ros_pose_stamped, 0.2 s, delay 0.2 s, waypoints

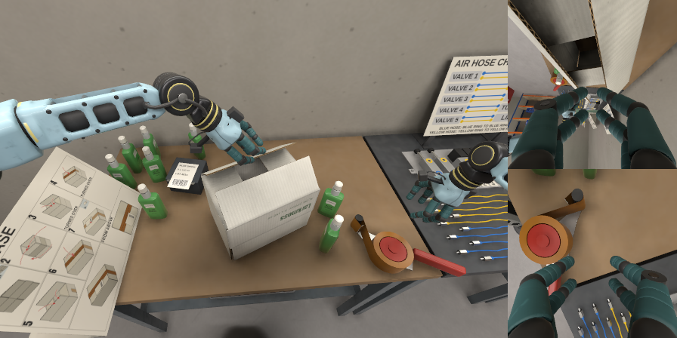R 484 -479 131, 5 20 -98, 97 -26 0, 48, tips 19 -32 131, 19 32 131, -19 32 131, -19 -32 131. L 527 -2 319, 14 -62 -77, 97 22 0, 12, tips 18 14 131, 19 -14 131, -19 -13 131, -19 14 131. Base. Head 0 49. Camera 131 -2 704, 66 0 -75, 0 -100 0
right_pose: {position: {x: 0.4837, y: -0.4785, z: 0.1314}, orientation: {x: -0.790, y: -0.604, z: -0.082, w: 0.063}}
right_gripper: {position: 0.0480}
right_thumb: {thumb_x: 0.0187, thumb_y: -0.0321, thumb_z: 0.1314}
right_index: {index_x: 0.0186, index_y: 0.0321, index_z: 0.1311}
right_middle: {middle_x: -0.0186, middle_y: 0.0324, middle_z: 0.1310}
right_ring: {ring_x: -0.0186, ring_y: -0.0317, ring_z: 0.1308}
left_pose: {position: {x: 0.5269, y: -0.0019, z: 0.3193}, orientation: {x: 0.586, y: 0.735, z: -0.212, w: 0.267}}
left_gripper: {position: 0.0117}
left_thumb: {thumb_x: 0.0184, thumb_y: 0.0138, thumb_z: 0.1312}
left_index: {index_x: 0.0186, index_y: -0.0141, index_z: 0.1311}
left_middle: {middle_x: -0.0186, middle_y: -0.0135, middle_z: 0.1306}
left_ring: {ring_x: -0.0186, ring_y: 0.0138, ring_z: 0.1309}
base: {forward: 0.0000, left: 0.0000, turn_left: 0.000}
head: {pan: 0.000, tilt: 0.850}

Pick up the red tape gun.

right_pose: {position: {x: 0.4844, y: -0.4787, z: 0.1309}, orientation: {x: -0.790, y: -0.604, z: -0.080, w: 0.066}}
right_index: {index_x: 0.0186, index_y: 0.0313, index_z: 0.1310}
right_middle: {middle_x: -0.0186, middle_y: 0.0326, middle_z: 0.1313}
right_ring: {ring_x: -0.0186, ring_y: -0.0319, ring_z: 0.1303}
left_pose: {position: {x: 0.5277, y: -0.0023, z: 0.3188}, orientation: {x: 0.584, y: 0.737, z: -0.212, w: 0.266}}
left_gripper: {position: 0.0118}
left_thumb: {thumb_x: 0.0187, thumb_y: 0.0146, thumb_z: 0.1317}
left_index: {index_x: 0.0186, index_y: -0.0146, index_z: 0.1318}
left_middle: {middle_x: -0.0186, middle_y: -0.0138, middle_z: 0.1307}
left_ring: {ring_x: -0.0186, ring_y: 0.0140, ring_z: 0.1310}
base: {forward: -0.0116, left: 0.0513, turn_left: -0.169}
head: {pan: -0.001, tilt: 0.850}
